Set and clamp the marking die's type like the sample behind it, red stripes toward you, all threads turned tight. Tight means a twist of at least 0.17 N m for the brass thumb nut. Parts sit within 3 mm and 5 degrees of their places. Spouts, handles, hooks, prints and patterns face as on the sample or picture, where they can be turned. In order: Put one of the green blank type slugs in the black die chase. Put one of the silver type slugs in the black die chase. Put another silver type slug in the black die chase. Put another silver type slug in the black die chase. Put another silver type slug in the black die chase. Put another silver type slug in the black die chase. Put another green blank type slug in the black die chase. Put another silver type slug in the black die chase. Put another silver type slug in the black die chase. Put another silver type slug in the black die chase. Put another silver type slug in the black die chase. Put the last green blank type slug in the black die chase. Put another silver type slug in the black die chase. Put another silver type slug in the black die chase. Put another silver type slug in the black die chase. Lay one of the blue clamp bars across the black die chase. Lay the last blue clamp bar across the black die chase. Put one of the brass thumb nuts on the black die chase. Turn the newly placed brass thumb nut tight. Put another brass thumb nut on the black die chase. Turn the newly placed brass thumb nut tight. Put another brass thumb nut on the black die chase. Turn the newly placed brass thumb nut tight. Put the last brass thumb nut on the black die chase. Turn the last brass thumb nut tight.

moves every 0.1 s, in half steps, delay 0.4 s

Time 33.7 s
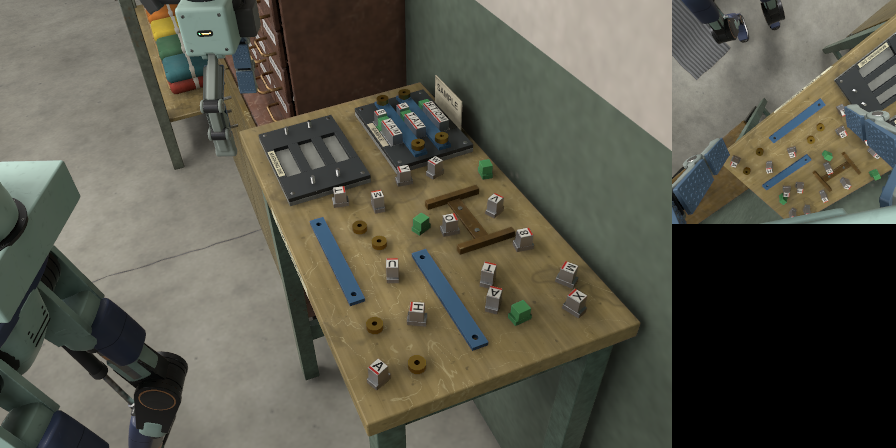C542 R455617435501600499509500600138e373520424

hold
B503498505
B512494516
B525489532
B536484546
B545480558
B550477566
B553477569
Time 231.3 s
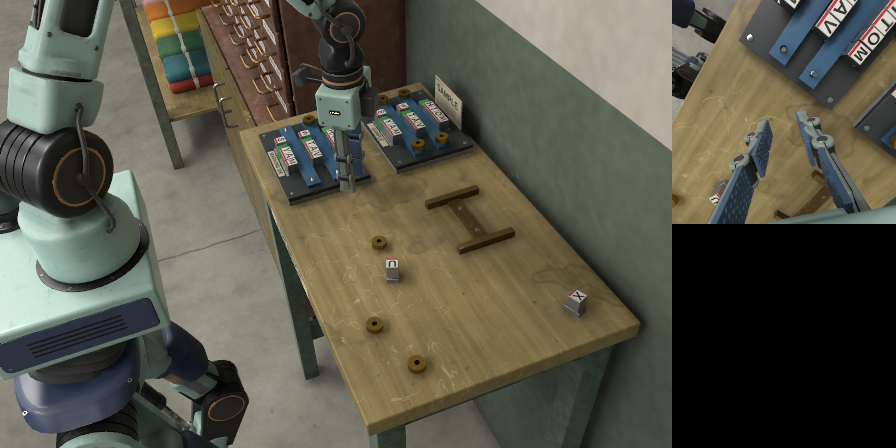C542 R491670467500600500526500596035e435535448

R523502443500436500500
R520510448500442500500
R516516455500452500500
R511518468500466500500
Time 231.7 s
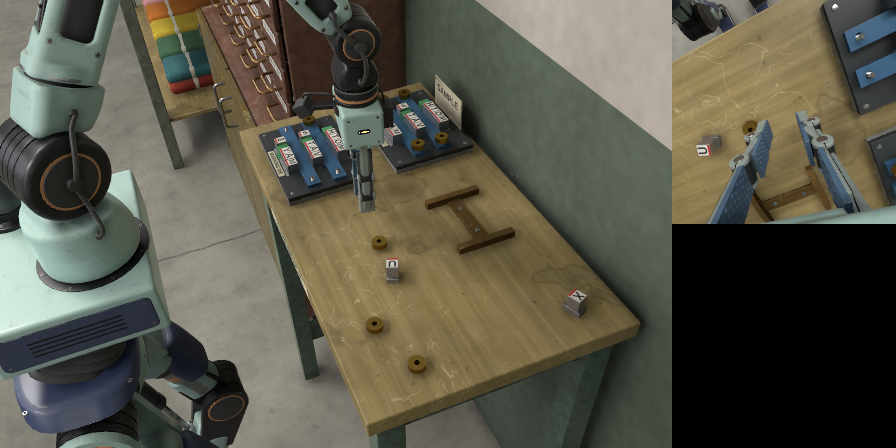C542 R496669454500600500478500598035e441533438

R506514482500478500500
R502506493
R501502498
hold
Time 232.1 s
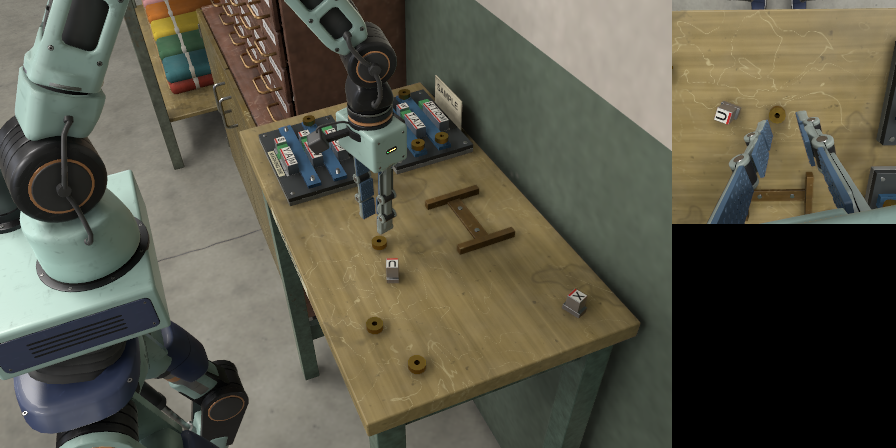C542 R500672443500600500441500581035e447533431

R500500500
hold
R498506500500504500500
R500514500500510500500
R500524500500512500500
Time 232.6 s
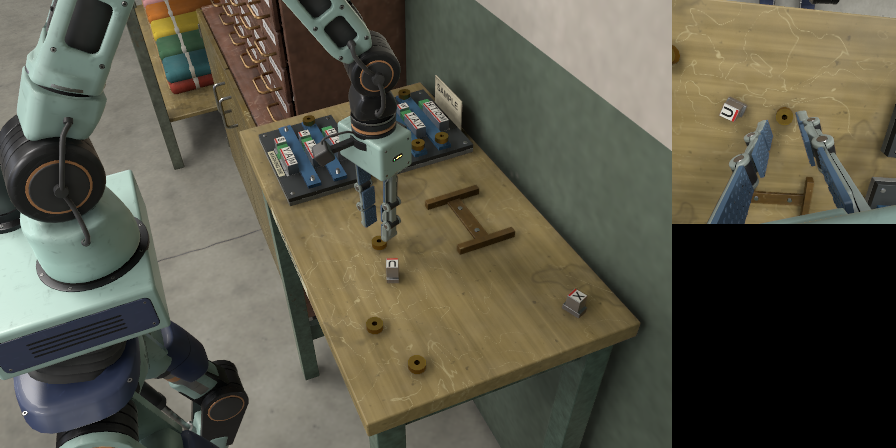C542 R501673442500600500436500577035e449534429

R500528500500510500500
R498528500
R500524500
R500518500
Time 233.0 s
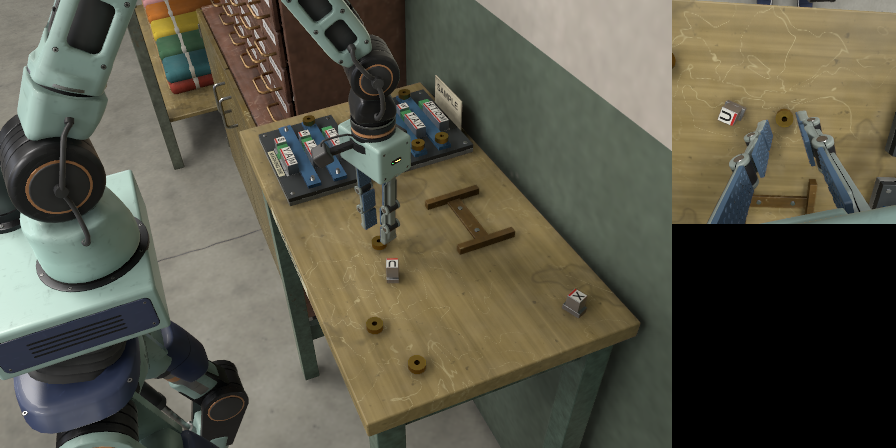C542 R501675442500600500440500580035e450535430

R500512500
hold
hold
hold
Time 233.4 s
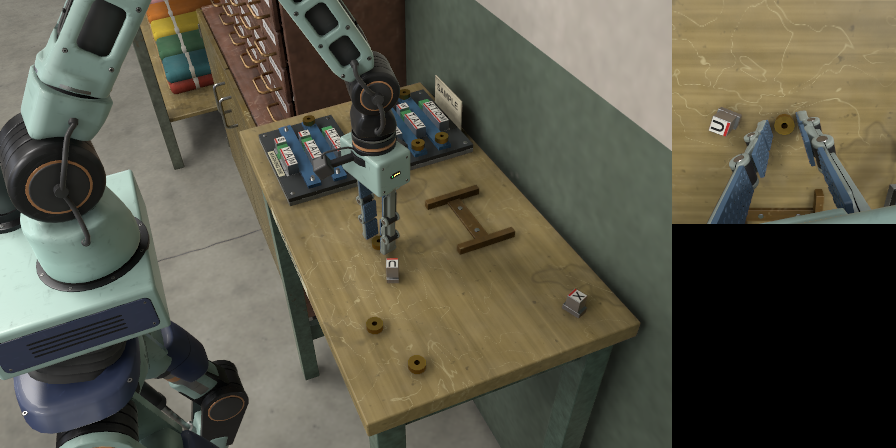C542 R501681442500600500442500582035e453538432

R500500500500500500480
hold
hold
hold
hold
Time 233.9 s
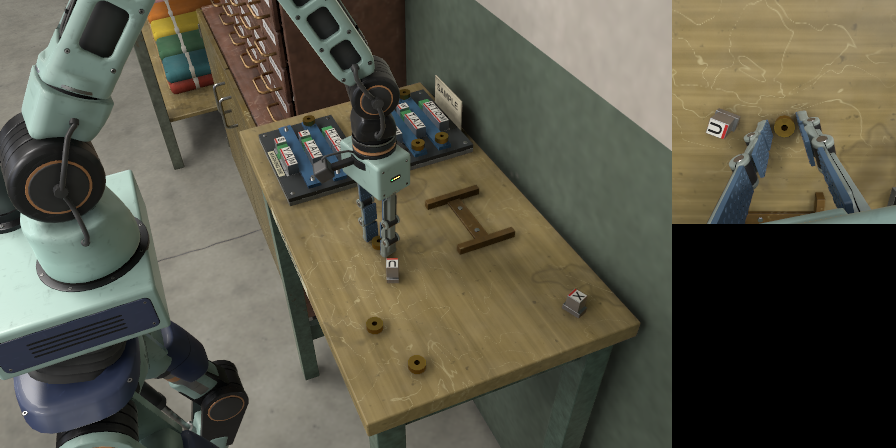C542 R501682442500600500442500582035e454539432

hold
R500494500
R500482500
R500462502
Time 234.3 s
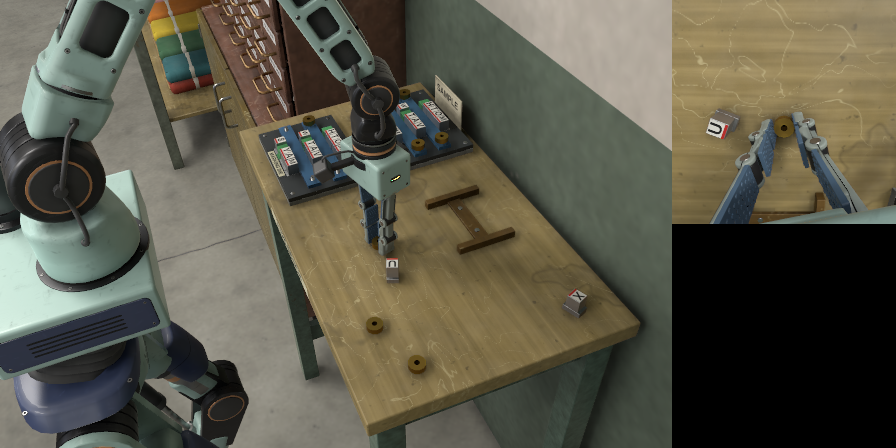C542 R501682442500600500442500582024e454539432

R499444502500496500500
R498444507500486500500
R495462512500472500500
R495480520500454500500
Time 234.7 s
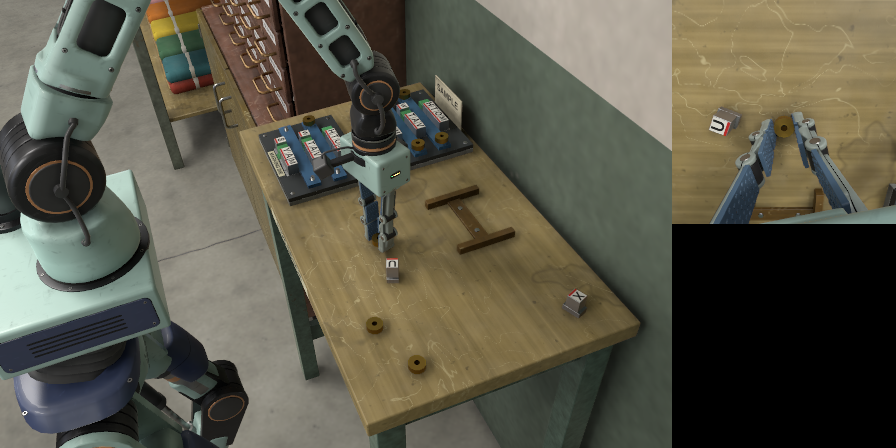C542 R501678442500600500442500582024e452536431

R490492527500438500500
R489498532500428500500
R487500532500424500500
R487500532500422500500e502500501
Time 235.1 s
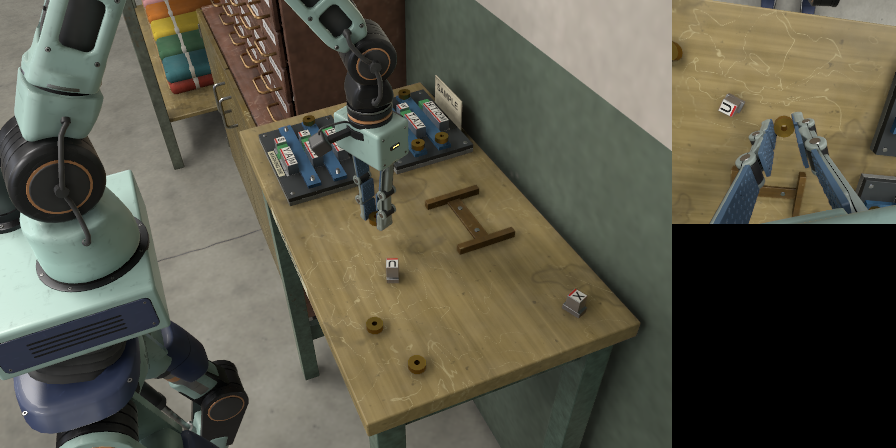C542 R500669444500600500431500572024e446532428

R487500532502424500500e502500501
R486500534502424500500
R488500534500422500500
R488500534500422500500
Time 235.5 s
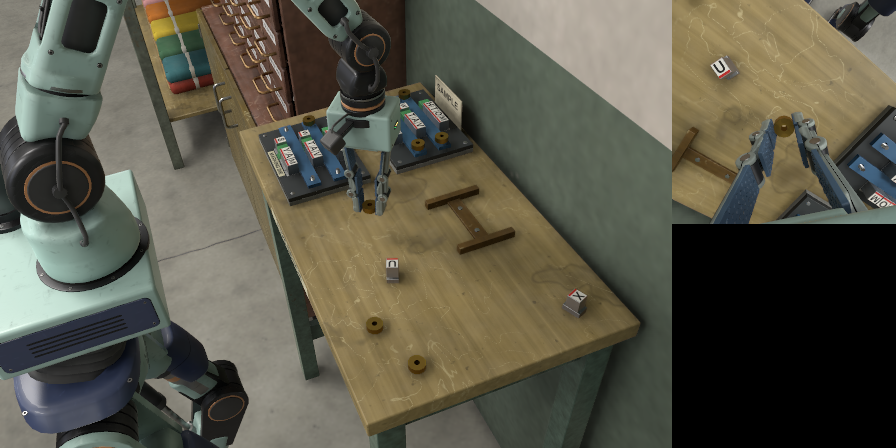C542 R497669451500600500402500518024e446532427

R487500532502422500500
R487500532502422500500
R488500534502424500500
R488500534500424502500
